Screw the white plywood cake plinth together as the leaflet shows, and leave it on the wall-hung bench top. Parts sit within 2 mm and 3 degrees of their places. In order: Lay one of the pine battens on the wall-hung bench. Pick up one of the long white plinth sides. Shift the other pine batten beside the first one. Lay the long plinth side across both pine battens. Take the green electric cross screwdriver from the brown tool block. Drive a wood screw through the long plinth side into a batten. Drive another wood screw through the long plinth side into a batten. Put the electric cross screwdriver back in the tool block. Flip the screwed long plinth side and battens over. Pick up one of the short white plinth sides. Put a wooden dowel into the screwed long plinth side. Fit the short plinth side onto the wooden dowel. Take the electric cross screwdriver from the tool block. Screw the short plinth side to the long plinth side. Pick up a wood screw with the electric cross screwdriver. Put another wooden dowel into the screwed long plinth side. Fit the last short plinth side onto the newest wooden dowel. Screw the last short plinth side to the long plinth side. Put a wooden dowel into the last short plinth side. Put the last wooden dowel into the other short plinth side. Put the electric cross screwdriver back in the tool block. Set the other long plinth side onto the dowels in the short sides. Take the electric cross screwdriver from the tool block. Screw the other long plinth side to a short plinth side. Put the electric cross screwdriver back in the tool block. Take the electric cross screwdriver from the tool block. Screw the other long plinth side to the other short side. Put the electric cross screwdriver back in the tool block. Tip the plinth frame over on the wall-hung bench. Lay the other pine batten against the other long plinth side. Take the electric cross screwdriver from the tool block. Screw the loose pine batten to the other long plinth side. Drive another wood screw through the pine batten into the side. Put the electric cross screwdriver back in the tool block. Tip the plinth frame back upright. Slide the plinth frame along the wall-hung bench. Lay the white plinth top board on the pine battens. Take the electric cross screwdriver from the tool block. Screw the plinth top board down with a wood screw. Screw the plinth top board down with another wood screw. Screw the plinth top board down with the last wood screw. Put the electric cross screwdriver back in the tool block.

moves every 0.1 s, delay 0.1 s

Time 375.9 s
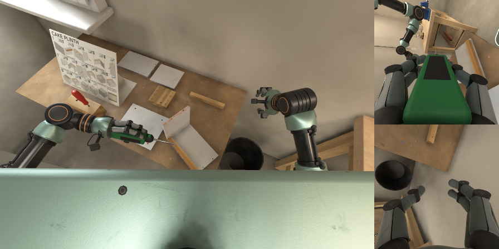C565 R579642344504584554501446584046t500468645i512531647m488531647e592621240 L460624297593533485466594492035t500526645i512473646m488474646e382602230

hold
hold
hold
hold
L496498505501501503500
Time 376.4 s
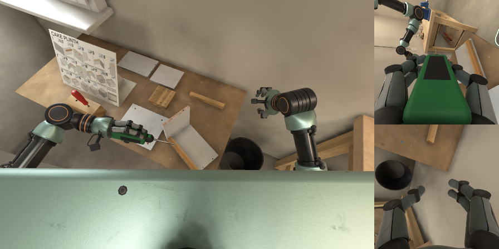C565 R579642344504584554501446584046t500468645i512531647m488531647e593621239 L460624297593533485466594492035t500526645i512473646m488474646e382602230

L491498513501501507500
L485497523502501510500
L481496530503501513500
L478494537504501516500
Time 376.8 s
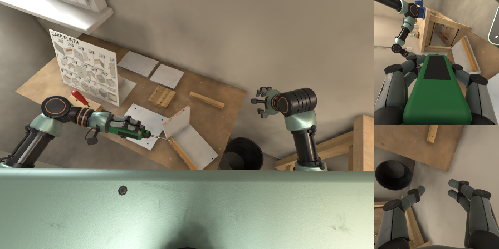C565 R579642344504584554501446584046t500468645i512531647m488531647e592621239 L456624303590541484458591494035t500526645i512473646m488474646e382603236

L476492541505499518500
L476492544506497519500
L479493545506496518500
L484498546506494517500
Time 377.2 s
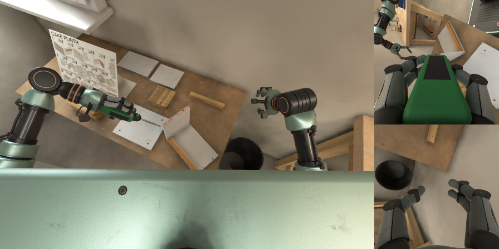C565 R579642344504584554501446584046t500468645i512531647m488531647e593621239 L446623320577562488437578499035t500526645i512473646m488474646e385605251

L490503548506492517500
L497509548505490516500
L503513548504488515500
L509518545502487514500
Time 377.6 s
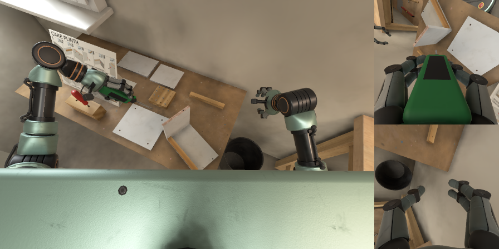C565 R579642343504584554501446584046t500468645i512531647m488531647e593621239 L441625341561579501421561497035t500526645i512473646m488474646e398610268

L514521542500486514500
L519522537498486514500
L521521533496486513500
L523519528495486513500
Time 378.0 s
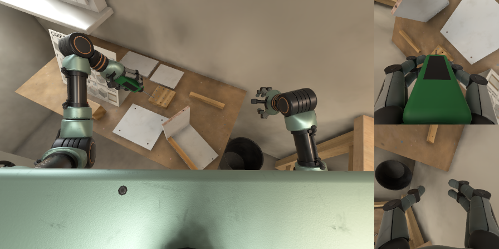C565 R579642343504584554501446584046t500468645i512531647m488531647e592621239 L446635362541591510412543477035t500526645i512473646m488474646e425613284

L525518525494486513500
L527515522494487513500
L526512519494489514500
L524508518494490514500
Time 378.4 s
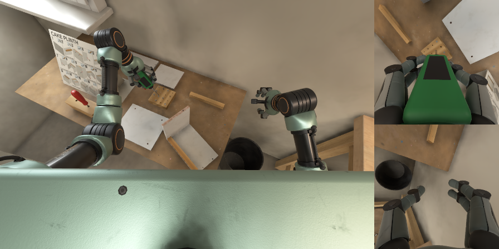C565 R579642343504584554501446584046t500468645i512531647m488531647e592621238 L456643373522597507413523457035t500526645i512473646m488474646e444608293

L521504515494491512500
L516501512495493510500
L510499508497495508500
L505498506498496506500
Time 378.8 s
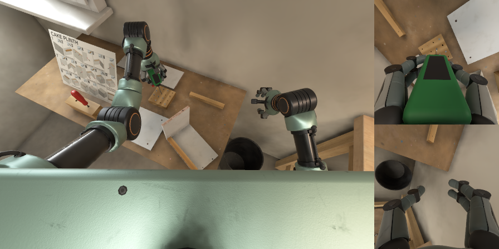C565 R579642343504584554501446584046t500468645i512531647m488531647e592621238 L463645378507600501416506447035t500526645i512473646m488474646e452601299

L502497503499497503500
L501497501499498501500
hold
hold
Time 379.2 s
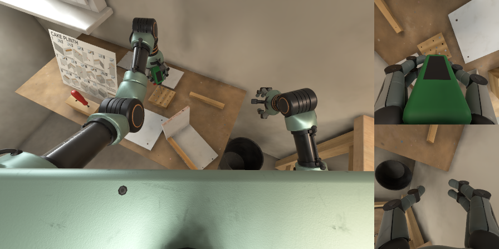C565 R579642343504584554501446584046t500468645i512531647m488531647e592621238 L465645381501600498418499443035t500526645i512473646m488474646e455596303

hold
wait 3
L498498498
hold
hold
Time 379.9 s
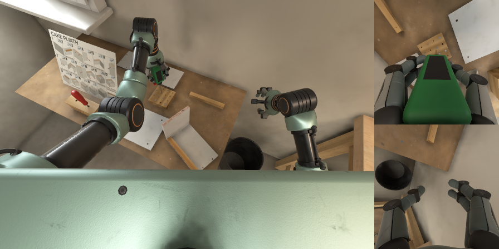C565 R579642343504584554501446584046t500468645i512531647m488531647e592621238 L465645381501600498418500443035t500526645i512473646m488474646e454596303

hold
L499501499
L499505498
L499510498
L499513498
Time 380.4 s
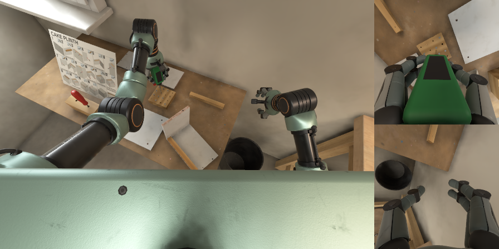C565 R579642343504584554501446584046t500468645i512531647m488531647e592621238 L464647380501600498418500443035t500526645i512473646m488474646e454596303

L499512498
L499510498
L499506498
L499503498
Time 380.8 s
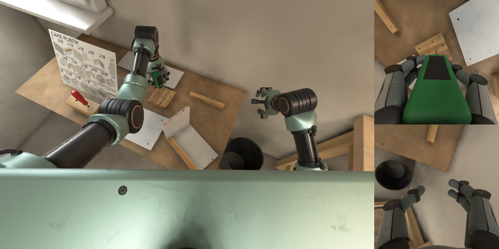C565 R579642343504584554501446584046t500468645i512531647m488531647e592621238 L464653380501600498418499443035t500526645i512473646m488474646e454597302

L500500499
hold
hold
hold
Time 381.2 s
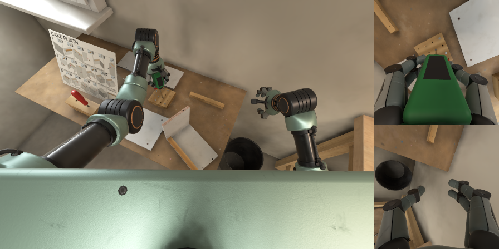C565 R579642343504584554501446584046t500468645i512531647m488531647e592621238 L464654380501600498418500443035t500526645i512473646m488474646e454597302

hold
L499498498
L499499498
L499500498
L499500499
L499500499500501500500
L499500499500508500500
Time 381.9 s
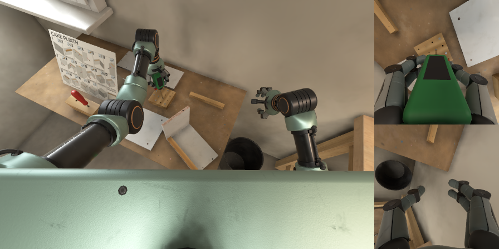C565 R579642343504584554501446584046t500468645i512531647m488531647e592621238 L464654380501600498418500443035t500526645i512473646m488474646e454597302

L499500498501515500500
L499499498501519500500
L499499498500519501500
L499499499500520501500
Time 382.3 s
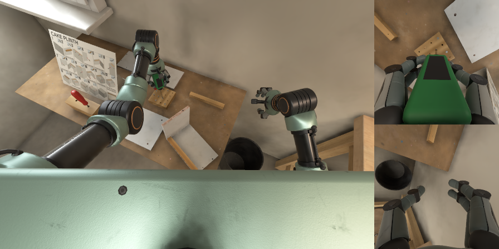C565 R579642343504584554501446584046t500468645i512531647m488531647e592621238 L464655380501600498408500462035t500526645i512473646m488474646e454597302

L499500499500520500500
L499500499500519500500
L499500498500518500500
L499500498500519500500
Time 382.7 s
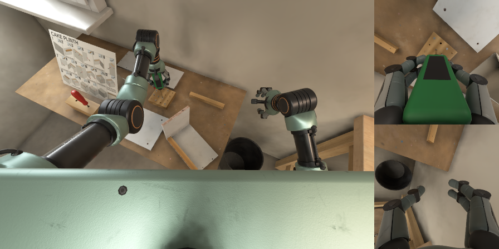C565 R579642343504584554501446584046t500468645i512531647m488531647e592621239 L464655380500600498401499486035t500526645i512473646m488474646e454597302

L499500498500519500500
L499500499500520500500
L499500499500520500500
L499500499500519500500
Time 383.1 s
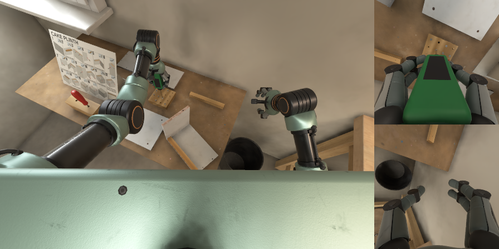C565 R579642343504584554501446584046t500468645i512531647m488531647e592621239 L464655380499600498401499515035t500526645i512473646m488474646e454597302

L499500498500519500500
L499500498500519500500
L499499499500518500500
L499499499500511500500
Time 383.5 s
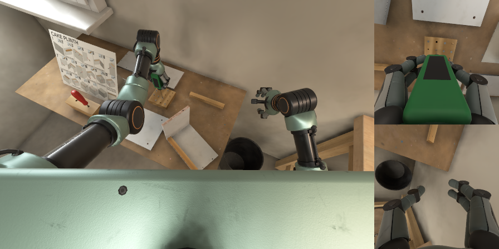C565 R579642343504584554501446584046t500468645i512531647m488531647e592621239 L464655380498600498409499542035t500526645i512473646m488474646e454597302

L499499499500504500500
hold
hold
hold
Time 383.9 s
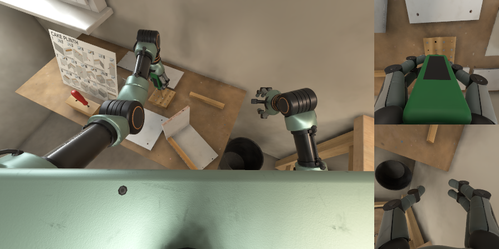C565 R579642343504584554501446584046t500468645i512531647m488531647e592621239 L464655380498600499414499551035t500526645i512473646m488474646e454597302

hold
hold
hold
hold
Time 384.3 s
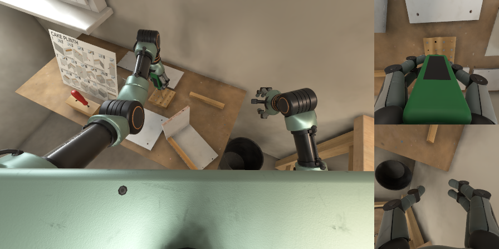C565 R579642343504584554501446584046t500468645i512531647m488531647e592621239 L464655380498600499414499551035t500526645i512473646m488474646e454597302

hold
Lt500458476i500532487m500536484
hold
hold
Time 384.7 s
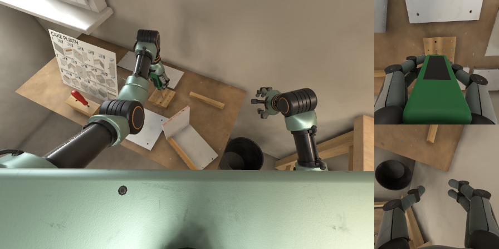C565 R579642343504584554501446584046t500468645i512531647m488531647e592621239 L464655380498600499414499551035t500526645i512473646m488474646e454597302

L499500498500498500500
L499500498500491500500
L499500498500484500500
L499500499500481500500
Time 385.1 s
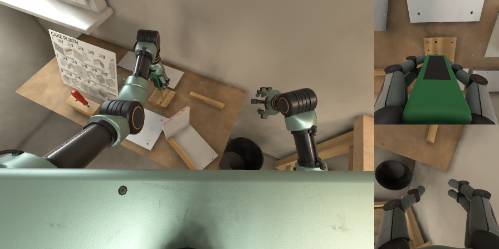C565 R579642343504584554501446584046t500468645i512531647m488531647e592621239 L464655380498600498411499546035t500526645i512473646m488474646e454597302

L499500499500481500500
L500500499500481500500
L500500499500481500500
L500500499500481500500
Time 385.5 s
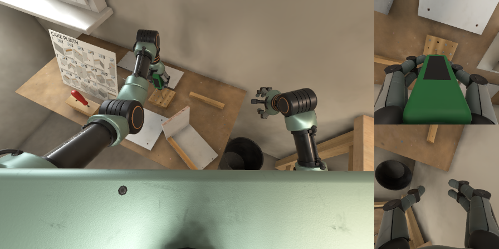C565 R579642343504584554501446584046t500468645i512531647m488531647e592621239 L464655380499600498402499520035t500526645i512473646m488474646e454597302

L499500499500482500500
L499500499500481500500
L500500499500481500500
L500500499500481500500
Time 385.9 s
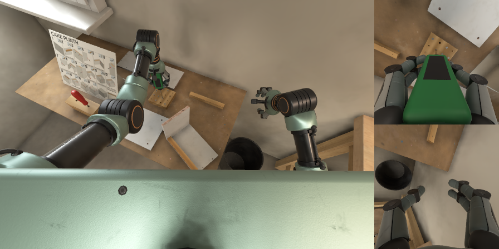C565 R579642343504584554501446584046t500468645i512531647m488531647e592621239 L464655380500600498401499488035t500526645i512473646m488474646e454597302

L500499499500484500500
L499500499500491500500
L499500499500497500500
hold
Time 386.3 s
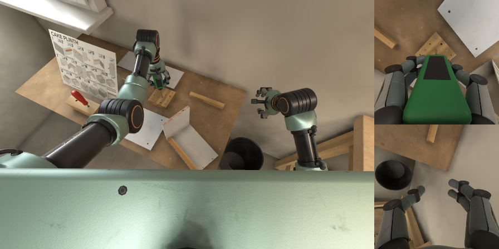C565 R579642343504584554501446584046t500468645i512531647m488531647e592621239 L464655380500600498405499470035t500526645i512473646m488474646e454597302

hold
hold
hold
L499496499
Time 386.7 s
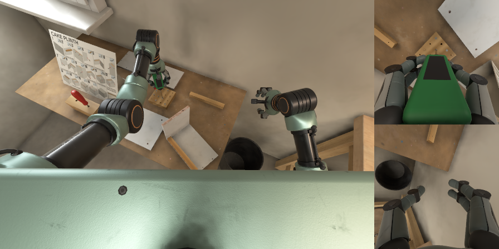C565 R579642343504584554501446584046t500468645i512531647m488531647e592621239 L464655380500600498405499470035t500526645i512473646m488474646e454597303

L499493499
L499487499
L500483499
L500481499
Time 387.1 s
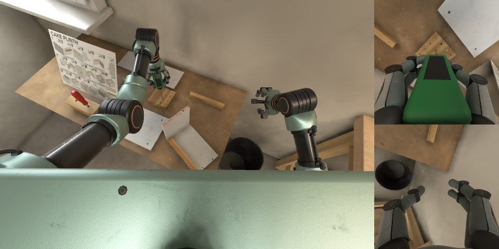C565 R579642343504584554501446584046t500468645i512531647m488531647e592621238 L464652380500600497405499470035t500526645i512473646m488474646e454597302

L500481499
L500484499
L499488499
L499490499
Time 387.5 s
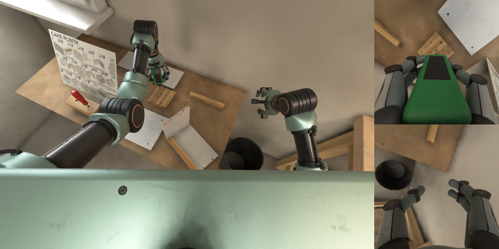C565 R579642343504584554501446584046t500468645i512531647m488531647e592621238 L464647380500600498405499470035t500526645i512473646m488474646e454596303

L499492499
hold
hold
hold
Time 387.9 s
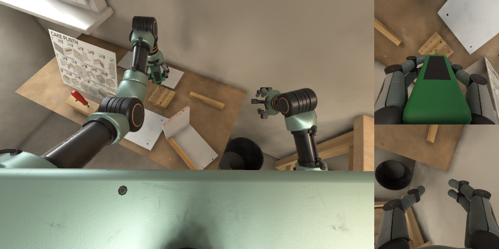C565 R579642343504584554501446584046t500468645i512531647m488531647e592621238 L464644380500600497405499470035t500526645i512473646m488474646e455596303

hold
hold
hold
hold
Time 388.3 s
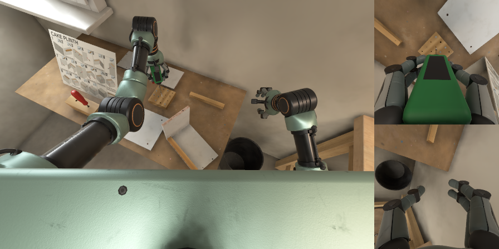C565 R579642343504584554501446584046t500468645i512531647m488531647e592621238 L464644380500600497405499470035t500526645i512473646m488474646e455596303

hold
hold
hold
hold
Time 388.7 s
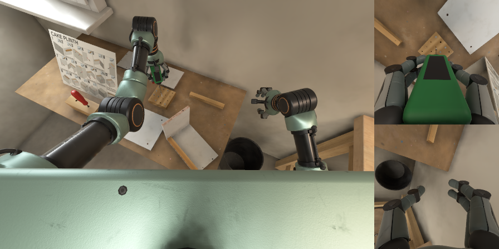C565 R579642343504584554501446584046t500468645i512531647m488531647e592621238 L464644380500600497405499470035t500526645i512473646m488474646e455596303

hold
R499499501t500507500i500492500m500492500 L498490501503499499500
R499499504499499499500t500512500i500488500m500488500 L497481503505496498500
R498499507499498498500t500512500i500488500m500488500 L495470507507493497500
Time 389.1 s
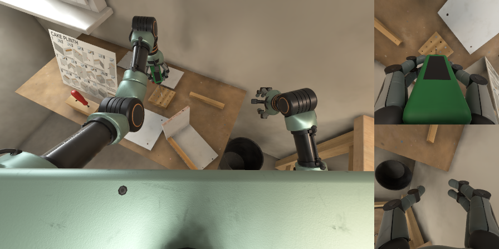C565 R579642344504584554501446584040t500471645i512528647m488528647e591621240 L464642381501600500405501469035t500526645i512473646m488474646e454597302

R497499509499497498500t500503499i500497499m500497499 L493463509509492497500
R497499511498497497500t500514495i500488496m500488496 L492455512511490496500
R497499513497497497500t500503499i500498499m500498499 L492451513512489495500
R496499514498497497500t500515495i500488497m500489497 L492450514513489495500
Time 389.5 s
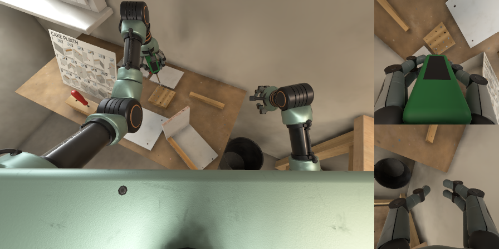C565 R578642348505585552495448586016t500484643i512517645m488516645e585623246 L461626386505599514410511457035t500526645i512473646m488474646e452596303

R497499514498497497500t500497503i500501502m500502502 L492450514513488495500
R497499513498496497500t500505499i500496499m500496499 L492449513513488495500
R497499513498496497500t500515493i500488495m500487495 L493449513513488495500
R497499514498497497500t500496502i500503502m500502502 L493450513513488495500
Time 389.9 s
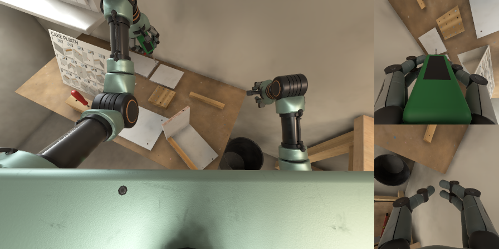C565 R577643354505587549490451587009t500487644i512513645m488514645e581624252 L459608392508594532419525447035t500526645i512473646m488474646e450594305

R497499514498497497500i500506503m500506503 L492450514513489495500
R497499514498497497500i500509504m500509504 L492449514513489495500
R497499513498497497500 L492449514513488495500
R497499512498497497500 L493454512512489496500
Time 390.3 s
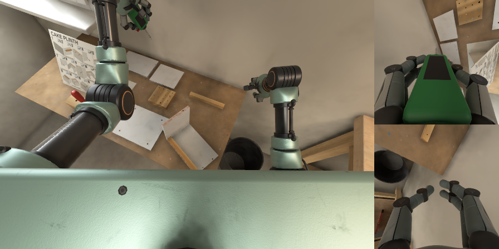C565 R576643360507588547483455588013t500485645i512515646m488514646e575624260 L456587399508586551431541441035t500526645i512473646m488474646e449588309

R498499511498497497500 L494457510511490496500
R498498509498498498500 L496465508509492497500
R498498507499498499500 L496471507507493497500
R499499504499498499500 L498480504505496498500
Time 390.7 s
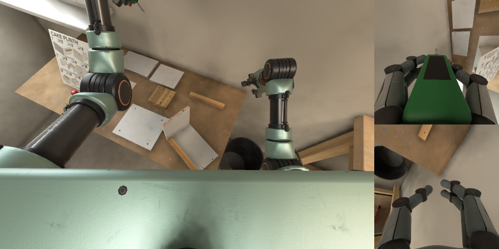C565 R575643366508590544478459588015t500483646i512516647m488515647e571622267 L453568405504576565444556439035t500526645i512473646m488474646e449581313

R500499502 L498485502503497499500
hold
L500496499501500500500
hold
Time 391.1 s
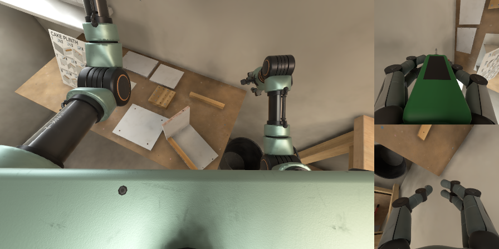C565 R575643367508590543476460588015t500483646i512516647m488515647e570622268 L452563407502573568447559439035t500526645i512473646m488474646e449579313

hold
hold
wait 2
R499498498
hold
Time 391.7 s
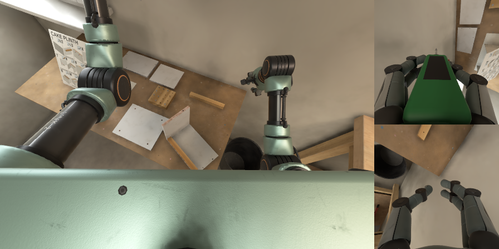C565 R575643367509590543476460588015t500483646i512516647m488515647e570622268 L452563407502573569447559439035t500526645i512473646m488474646e449580313

hold
R500499499
hold
B501503501
B502511504
L498498498 B505523509
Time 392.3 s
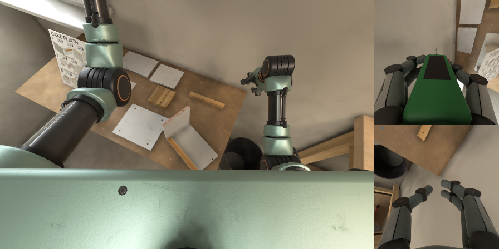C565 R574643367508590543476460588015t500483646i512516647m488515647e570622268 L452563407502573569447559439035t500526645i512473646m488474646e448580313

B508536514
B510547517
B511555521
B512560523
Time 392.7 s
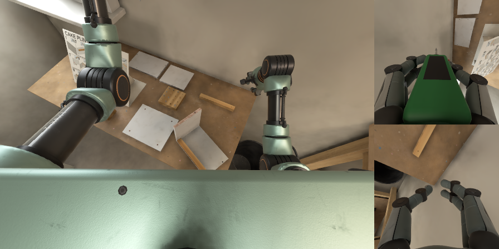C565 R573643367508590543476460588015t500483646i512516647m488515647e565622270 L451563407502573569447559439035t500526645i512473646m488474646e443580314

B513564525
B512563524
B512562524
B511557522
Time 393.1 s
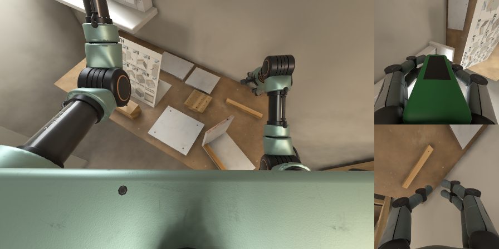C565 R574643367508590543476460588015t500483646i512516647m488515647e570622268 L452563407502573569447559439035t500526645i512473646m488474646e449580313

B510551520
B509541516
B507530512
B504519507
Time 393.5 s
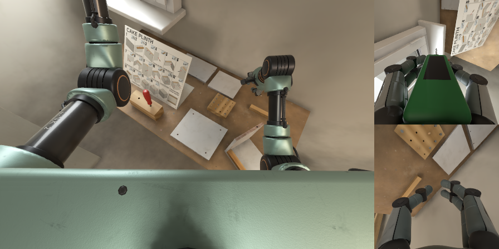C565 R575642367509590543476460588015t500483646i512516647m488515647e571622268 L452564407503573569447559439035t500526645i512473646m488474646e449580313

hold
hold
hold
hold
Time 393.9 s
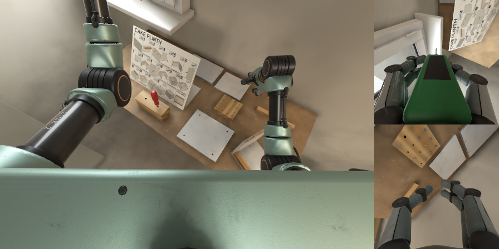C565 R575643367509590543476460588015t500483646i512516647m488515647e571622268 L453563407503573569447559439035t500526645i512473646m488474646e450580313

hold
hold
hold
hold
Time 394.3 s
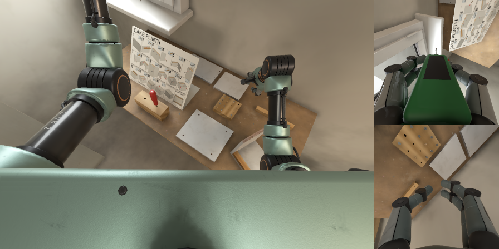C565 R574643367509590543476460588015t500483646i512516647m488515647e570622268 L452563407502573569447559439035t500526645i512473646m488474646e449580313

hold
hold
R499506499498499500500
R497514499496498500500
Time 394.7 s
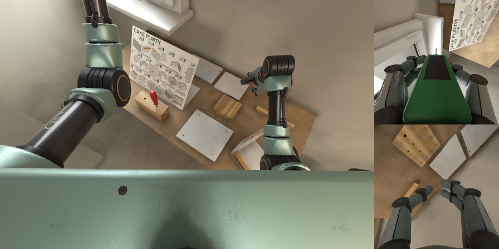C565 R574643367508590543476460588015t500483646i512516647m488515647e570622268 L452563407502573569447559439035t500526645i512473646m488474646e448580313

R496522498493498500500
R496528497491497499500
R496533497490496499500
R495536498489496499500
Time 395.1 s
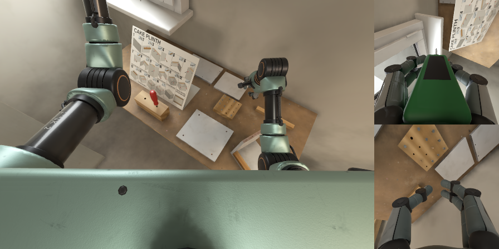C565 R573652367508594534473469591015t500483646i512516647m488515647e568621270 L452563407502573569447559439035t500526645i512473646m488474646e449580313

R495534498490497500500
R495531498491497500500
R497525497492497499500
R497521498493498499500
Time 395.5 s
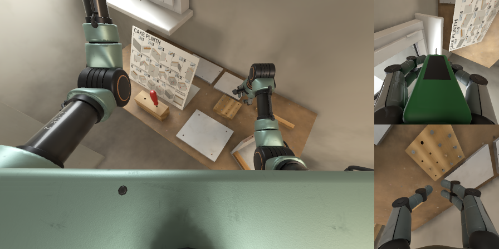C565 R571667366507598520468483593015t500483646i512516647m488515647e565620274 L452563407502573569447559439035t500526645i512473646m488474646e449580313

R497517498495498500500
R498513498496498500500
R499509498497499500500
R499505499498500500500
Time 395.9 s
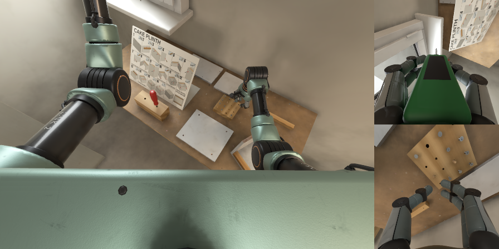C565 R570676365507599512465492593015t500483646i512516647m488515647e564618278 L452563407502573569447559439035t500526645i512473646m488474646e449580313

R499502499
hold
hold
hold
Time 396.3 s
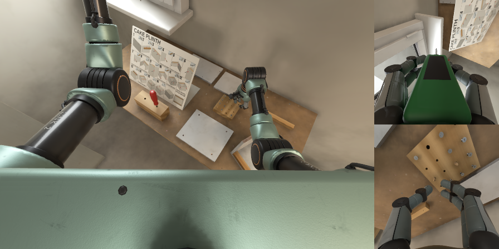C565 R570677365507599510465493593015t500483646i512516647m488515647e563617279 L452563407502573569447559439035t500526645i512473646m488474646e449580313

hold
R501501499
R501503498
R501506498
R501508498
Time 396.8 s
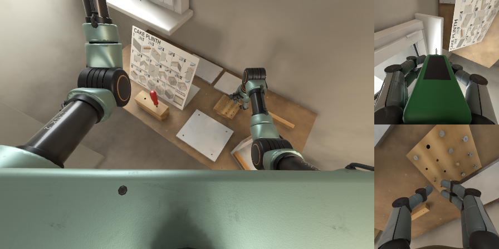C565 R570679365507599510465493593015t500483646i512516647m488515647e564617279 L452563407502573569447559439035t500526645i512473646m488474646e449580313

R501508498
R501507498
R500506498
R500505499
